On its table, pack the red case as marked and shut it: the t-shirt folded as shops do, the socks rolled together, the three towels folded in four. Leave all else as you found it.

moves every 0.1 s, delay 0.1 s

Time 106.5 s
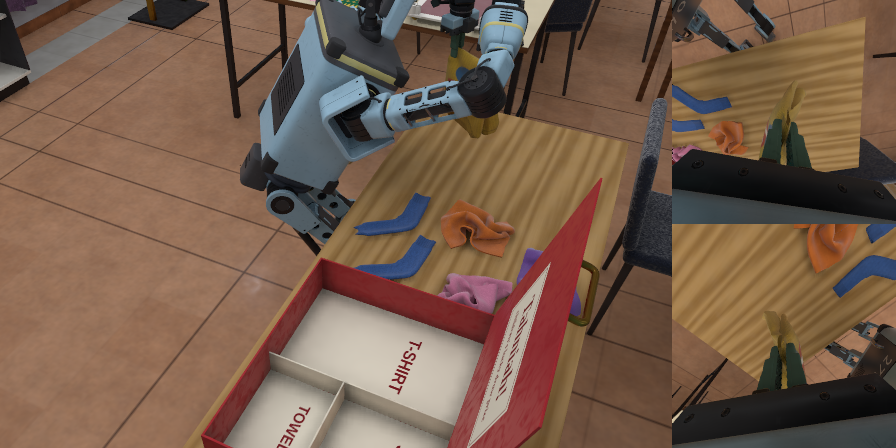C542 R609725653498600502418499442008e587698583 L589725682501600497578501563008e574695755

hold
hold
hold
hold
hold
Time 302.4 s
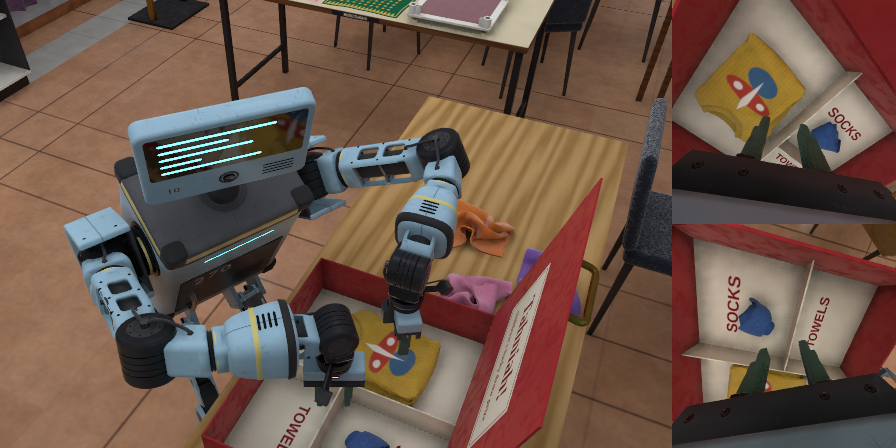C542 R500768417500600500400500498041e423712404 L534768451500600500511500401039e557701523

B492522515
R500499501 B491524517
B491526519
L500500500 B490529520
B489531521
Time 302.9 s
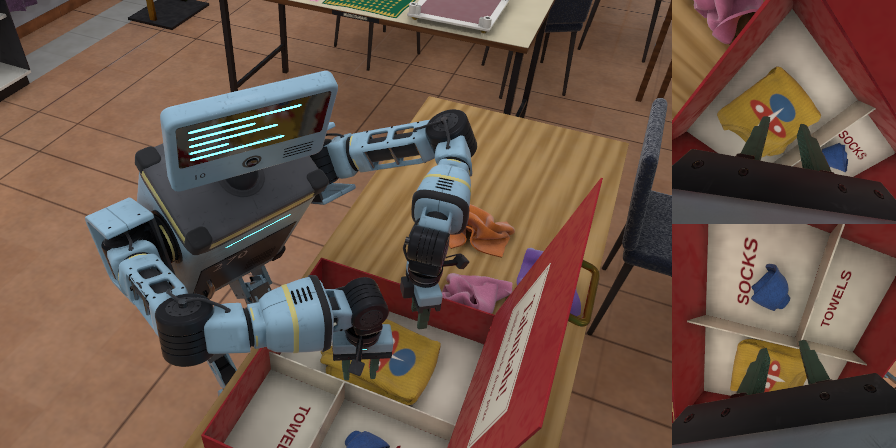C542 R513768432500600500400500492041e437712415 L545768469500600500517500401039e564701542

B488533522
B488534524
B488535525
B487536525
B487537526
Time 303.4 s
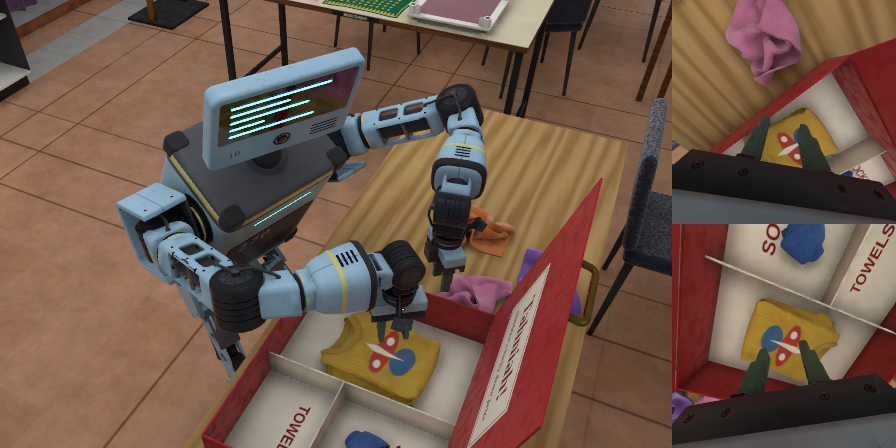C542 R532768457500600500401500483041e458712433 L561768496500600500526500403039e573701571

B486538526
B486538526
B486538527
B487538527
B487538526
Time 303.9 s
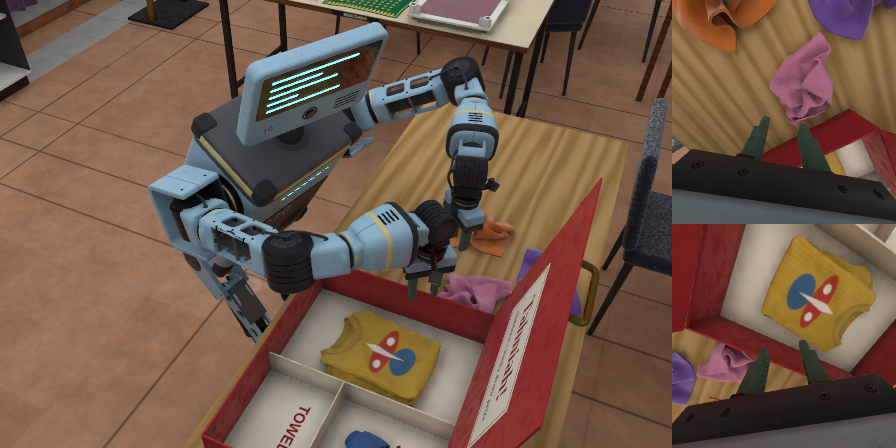C542 R550768487500600500404500473041e479712456 L575768529500600500535500406039e579701604

B487537525
B487536525
B487535525
B488534524
B489532522
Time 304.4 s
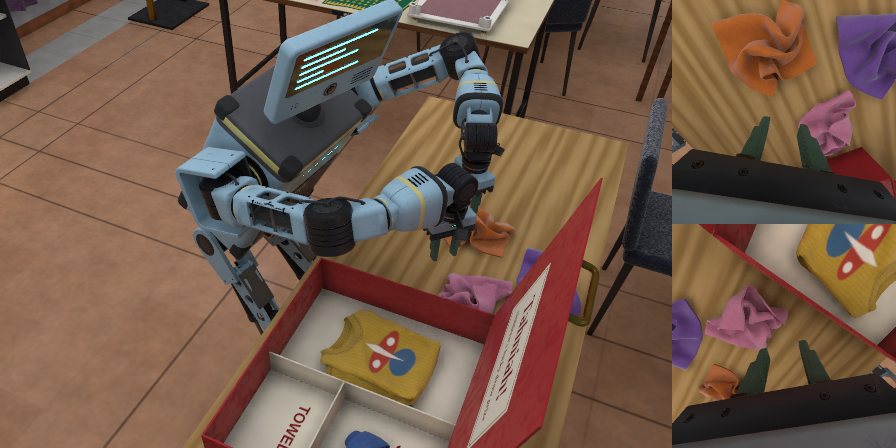C542 R565768518500600500407500464041e497712480 L586768562500600500544500410039e582701638

B489530521
B490528520
B491526518
B492524516
B492522515
